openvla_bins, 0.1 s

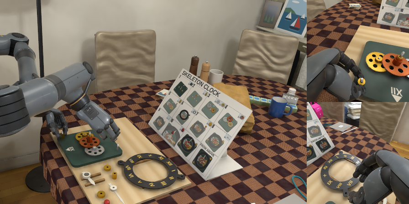R -147 99 1057, 20 59 78, 70 47 -53, 30, tips 17 24 124, 26 70 125, 6 71 125, -13 40 67. L -361 124 1224, 38 92 6, -40 22 -89, 2, tips 17 -33 123, 25 -59 125, 6 -45 65, -13 -42 58. Base. Camera 736, 11 -89 -44

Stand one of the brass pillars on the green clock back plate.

128 128 128 128 128 128 81 128 128 128 128 128 128 128 128 128 128 128 128 128 129 128 128 128 128 0 128 128 128 128 128 128 128 128 128 128 128 128 128 128 128
